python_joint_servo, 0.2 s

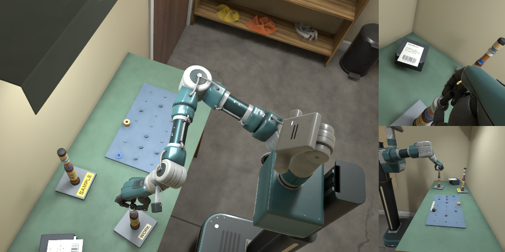R joints 100 19 -95 113 60 -76 102, 487 128 218, -2 23 -97, 100 5 -1, 12, tips 18 28 107, 18 65 107, 6 45 67, -10 42 59, -22 40 53. Torso joints 653. Camera 335 460 1332, 3 -52 -85, -97 -22 10
arm.servo_j([1.750, 0.327, -1.652, 1.971, 1.050, -1.318, 1.774])
arm.gripper.move(0.012)
arm.move_thumb(0.018, 0.028, 0.107)
arm.move_index(0.018, 0.065, 0.107)
arm.move_middle(0.006, 0.045, 0.067)
arm.move_ring(-0.010, 0.042, 0.059)
arm.move_little(-0.022, 0.040, 0.053)
torso.move(0.653)

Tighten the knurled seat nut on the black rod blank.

arm.servo_j([1.773, 0.147, -1.662, 1.888, 1.092, -1.667, 2.259])
arm.gripper.move(0.000)
arm.move_thumb(0.019, 0.036, 0.104)
arm.move_index(0.019, 0.056, 0.105)
arm.move_middle(0.006, 0.045, 0.064)
arm.move_ring(-0.010, 0.043, 0.058)
arm.move_little(-0.021, 0.041, 0.052)
